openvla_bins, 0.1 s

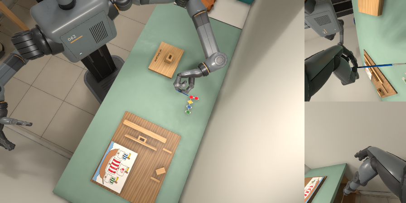R -584 150 722, 73 57 37, -53 82 -22, 96, tips 17 -13 122, 29 106 123, 6 107 125, -18 107 121. L 133 -44 797, -34 92 18, 92 37 -13, 0, tips 17 -38 107, 24 -50 109, 6 -44 69, -13 -41 61. Camera 1654, 1 -26 -97

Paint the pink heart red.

128 128 128 128 128 128 255 128 128 128 128 128 128 128 128 128 128 128 128 130 128 130 128 128 128 1 128 128 128 128 128 128 128 128 128 128 128 128
